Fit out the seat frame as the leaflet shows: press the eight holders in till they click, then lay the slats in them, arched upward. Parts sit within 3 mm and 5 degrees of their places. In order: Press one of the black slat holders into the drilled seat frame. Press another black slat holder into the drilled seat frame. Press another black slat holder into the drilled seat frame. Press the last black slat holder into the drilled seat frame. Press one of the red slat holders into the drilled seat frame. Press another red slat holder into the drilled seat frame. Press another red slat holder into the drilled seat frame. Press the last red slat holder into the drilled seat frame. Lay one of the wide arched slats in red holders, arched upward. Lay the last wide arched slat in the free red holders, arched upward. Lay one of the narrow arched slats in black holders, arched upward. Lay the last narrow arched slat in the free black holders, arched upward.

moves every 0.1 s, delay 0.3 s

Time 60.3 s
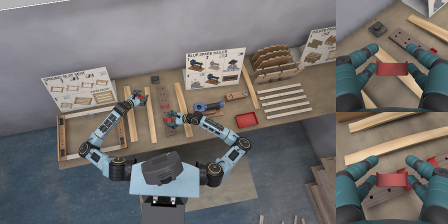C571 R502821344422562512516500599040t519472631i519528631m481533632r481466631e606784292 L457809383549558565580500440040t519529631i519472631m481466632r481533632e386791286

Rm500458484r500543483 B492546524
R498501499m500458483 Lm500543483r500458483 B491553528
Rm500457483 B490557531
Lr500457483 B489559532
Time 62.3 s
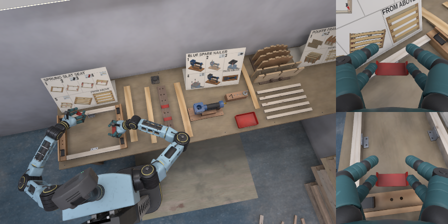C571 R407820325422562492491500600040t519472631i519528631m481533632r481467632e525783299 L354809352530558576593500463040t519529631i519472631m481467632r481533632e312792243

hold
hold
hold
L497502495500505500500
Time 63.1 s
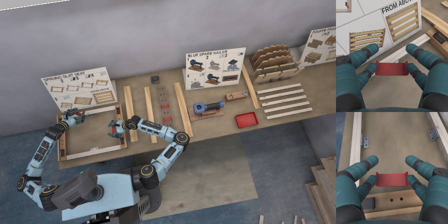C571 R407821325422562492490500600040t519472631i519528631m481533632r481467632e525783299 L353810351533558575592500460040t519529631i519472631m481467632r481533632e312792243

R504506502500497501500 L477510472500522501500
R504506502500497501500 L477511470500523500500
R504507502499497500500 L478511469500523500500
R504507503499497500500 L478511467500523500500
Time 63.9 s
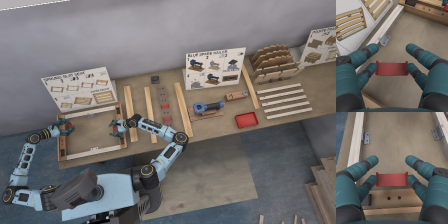C571 R408824327422561487484501599040t519472631i519528631m481533632r481467632e524785300 L337817331564558551561501421040t519529631i519472631m481467632r481533632e304781228

R503506502500498500500 L482516461499522500500
R503506501 L485517467499518501500
R503505501 L489517474499514501500
R503504500 L495512483499509501500
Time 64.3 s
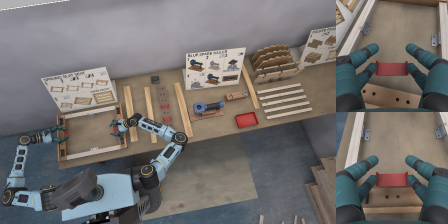C571 R408826327423561484481501598040t519472631i519528631m481533632r481467632e523786300 L329822318576557531537501407040t519529631i519472631m481467632r481533632e304781226

hold
R502502500
hold
hold
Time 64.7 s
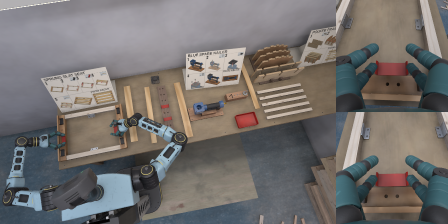C571 R409827327423561484480501598040t519472631i519528631m481533632r481467632e523786300 L324826310580558519522501403040t519529631i519472631m481467632r481533632e305782226

hold
hold
R504502500
L503500499
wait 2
R502501500
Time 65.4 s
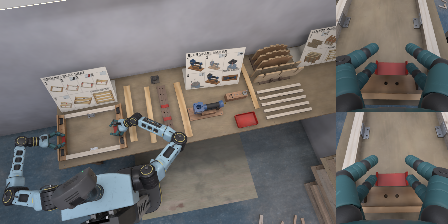C571 R409827328423562484480501598040t519472631i519528631m481533632r481467632e523786300 L324827309579558518522500402040t519529631i519472631m481467632r481533632e305782227

hold
R504501500 L500501498500500500500
R511503502499499501500 L493503497500500499500
R518505503 L486506495500500497500
R520510503 L485509495
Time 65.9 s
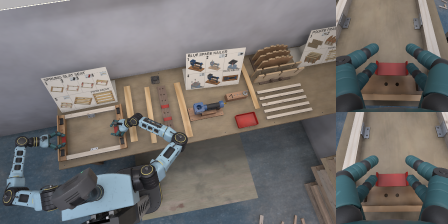C571 R409827328423562484480501598040t519472631i519528631m481533632r481467632e523786300 L325827309579558518522500402040t519529631i519472631m481467632r481533632e305782227

R518512503 L488512495500500498500
R512510501 L494509497
hold
R503503500 L501501498
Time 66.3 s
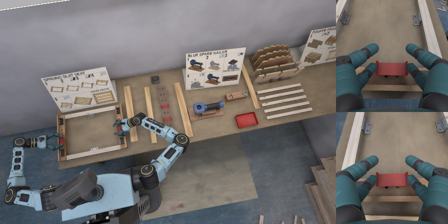C571 R414829329422561483479501598040t519472631i519528631m481533632r481467632e525786298 L320829308581555518522500402040t519529631i519472631m481467632r481533632e305783228

hold
hold
hold
R502502500 L502501499501501500500
R502504499499501501500 L502502500
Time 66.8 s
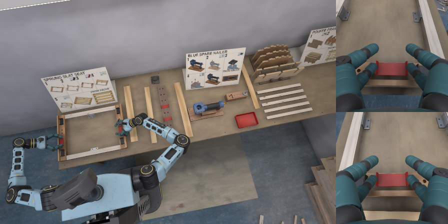C571 R416831329423561483479501598040t519472631i519528631m481533632r481467632e526786297 L318831308582555518521500402040t519529631i519472631m481467632r481533632e306784229

R502505499 L502503500
R502505499 L502503499
R502505500500500500500 L502503498
R502506500 L502504498
R502507500 L502506498
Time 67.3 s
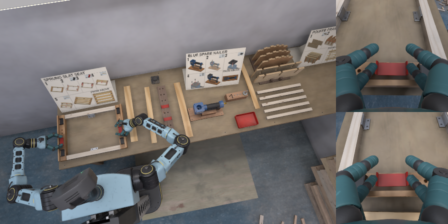C571 R416832329422560483480502598040t519472631i519528631m481533632r481467632e526787296 L318832308582554517521500402040t519529631i519472631m481467632r481533632e306785229

R502509500 L502507499
R502510500 L502509499
R501511500 L503510499
R501511500
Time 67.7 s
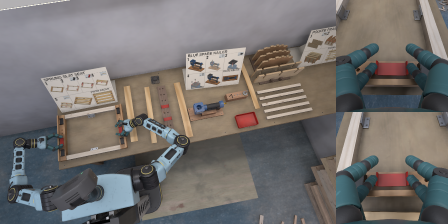C571 R416833329422560483480501598040t519472631i519528631m481533632r481467631e526787296 L318833308582554518521501402040t519529631i519472631m481467632r481533632e306786230

L502507499
hold
hold
R502504500t500493499i500507500m500463486r500537486 L502502499t500507500i500492501m500537487r500463487
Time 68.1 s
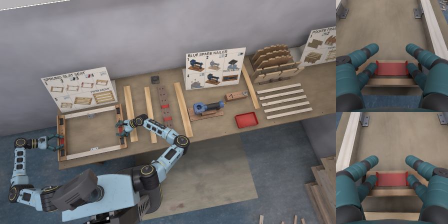C571 R416834329422560483480501598040t519472631i519528631m481533632r481467631e525788296 L318834308582554518521501402040t519529631i519472631m481467632r481533632e307787230

R502502500t500485500i500515500m500470491r500530491 L502500499t500515500i500484500m500530491r500471491
R502501500m500472492r500528492 Li500486500m500528492r500472492
Rm500474493r500526493 Lm500526493r500474493
Rm500475493r500525493 Lm500524493r500475493
Rm500477494r500523494 Lm500523494r500477494
